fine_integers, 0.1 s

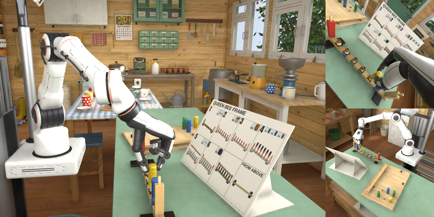R 477 -471 123, 0 -1 -100, 95 32 0, 8, tips 22 45 176, 22 84 178, 9 64 89, -15 61 79, -31 60 72. Base. Camera 386 -1229 486, 15 96 -23, 99 -15 1
47672,-47062,12314,18289,25432,-79,836,2169,4451,17596,2224,8442,17761,923,6392,8891,-1468,6063,7926,-3133,5992,7187,0,0,0

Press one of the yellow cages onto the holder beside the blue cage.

47629,-47045,11357,18292,25432,-79,0,2334,6076,17163,2524,6953,17271,912,6391,8876,-1504,6107,7879,-3066,5985,7184,8,17,4
